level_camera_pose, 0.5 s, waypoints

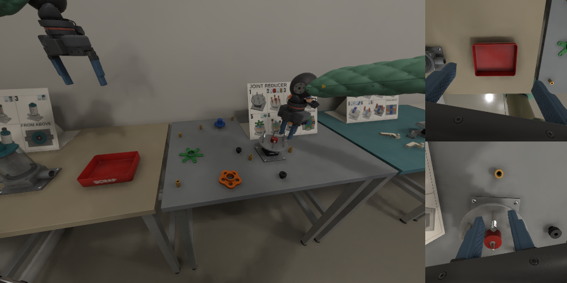R 330 342 537, 0 100 1, 43 1 -90, 34. L -419 109 495, 0 100 0, 100 0 -8, 110. Base. Camera 452, 0 58 81, 100 0 0
R582585384500600501543501410034 L395527374500600500600500492110 B500500500

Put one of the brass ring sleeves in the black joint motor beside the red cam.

R596599386500600500544500410034
